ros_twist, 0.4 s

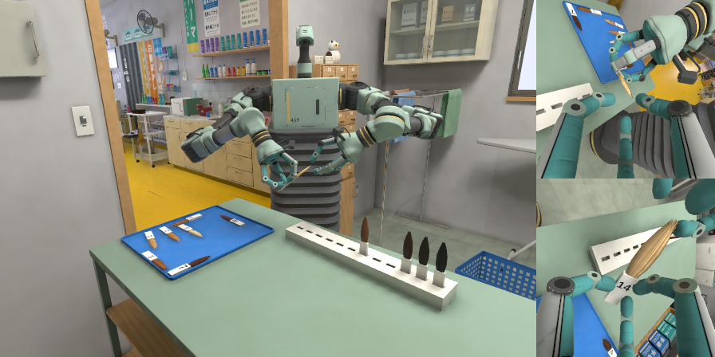R 540 -83 170, 40 46 -79, 91 -7 42, 23, tips 0 -24 132, 15 10 131, -14 10 131. L 520 15 223, -21 -79 -57, -40 -46 79, 34, tips 0 25 147, 22 -13 147, -22 -13 146. Base. Camera 1498 -82 487, -95 -6 -29, -5 100 -3

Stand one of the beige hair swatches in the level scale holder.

right_twist: {linear: {x: 0.002, y: 0.001, z: -0.001}, angular: {x: 0.00, y: 0.00, z: 0.00}}
right_gripper: {position: 0.008}
right_thumb: {thumb_x: 0.000, thumb_y: 0.000, thumb_z: 0.000}
right_index: {index_x: 0.003, index_y: -0.001, index_z: 0.002}
right_middle: {middle_x: 0.000, middle_y: 0.000, middle_z: 0.000}
left_twist: {linear: {x: 0.002, y: 0.001, z: -0.001}, angular: {x: 0.00, y: 0.00, z: 0.00}}
left_gripper: {position: 0.034}
left_thumb: {thumb_x: 0.000, thumb_y: 0.000, thumb_z: 0.000}
left_index: {index_x: 0.000, index_y: 0.000, index_z: 0.000}
left_middle: {middle_x: 0.000, middle_y: 0.000, middle_z: 0.000}
cmd_vel: {linear: {x: -0.001, y: -0.001}, angular: {z: 0.000}}
